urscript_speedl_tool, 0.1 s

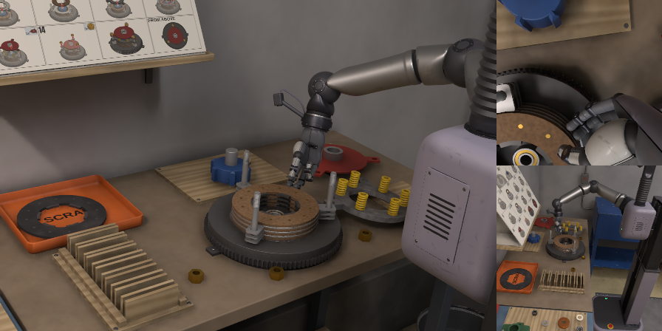R 138 595 1255, -35 50 -79, 20 86 46, 16, tips 13 25 104, 20 54 105, 5 53 105, -8 34 55. Base. Camera 676, 3 41 91, 100 -8 0

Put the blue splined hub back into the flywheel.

speedl(in_tool([-0.005, -0.003, -0.005, 0.00, 0.00, 0.00]), a=5)
rq_move(204)
set_thumb([0.000, 0.000, 0.000])
set_index([0.000, 0.000, 0.000])
set_middle([0.000, 0.000, 0.000])
set_ring([0.000, 0.000, 0.000])
set_base([0.000, 0.000, 0.00])
